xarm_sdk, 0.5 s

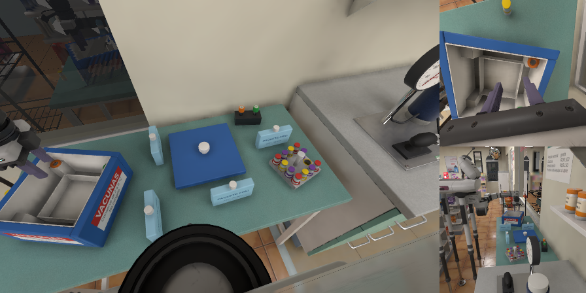R 642 365 155, -1 -1 -100, 100 3 -1, 44. Base. Head -16 52. Camera 242 -20 598, 59 -17 -79, -27 -96 0
arm.set_servo_cartesian([642.1, 364.5, 154.9, -179.7, 0.8, 91.9])
arm.set_gripper_position(342)
base.move(0.0, 0.0, 0.0)
head.move(-15.7, 51.8)

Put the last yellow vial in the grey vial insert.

arm.set_servo_cartesian([655.3, 501.6, 152.8, -180.3, 0.4, 91.9])
base.move(-0.2, 0.0, 0.0)
